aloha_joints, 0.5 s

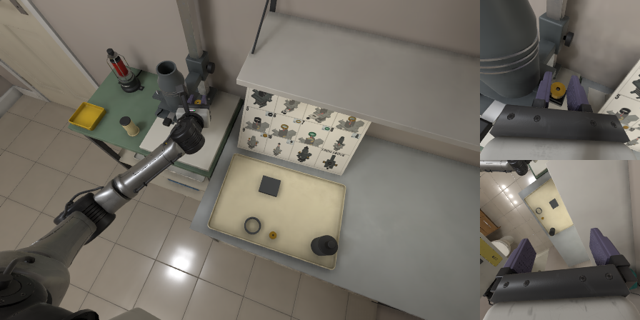R joints 125 6 -92 57 -59 100 -21, 554 18 710, 6 15 -99, 97 -23 2, 94. L joints 13 31 -24 103 -25 -56 -117, 592 344 220, 89 35 -31, 36 -93 0, 28. Torso joints 631. Base. Head 24 66. Camera 214 24 817, 37 17 -91, 41 -91 0
[0.235, 0.547, -0.423, 1.791, -0.444, -0.981, -2.040, 0.30, 2.175, 0.105, -1.614, 1.001, -1.021, 1.742, -0.359, 1.00, 0.631, 0.000, 0.000, 0.000, 0.420, 1.152]

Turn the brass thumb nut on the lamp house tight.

[0.264, 0.546, -0.407, 1.735, -0.418, -0.936, -2.056, 0.30, 2.175, 0.106, -1.614, 1.003, -1.021, 1.742, -0.357, 1.00, 0.631, 0.000, 0.000, -0.001, 0.420, 1.152]
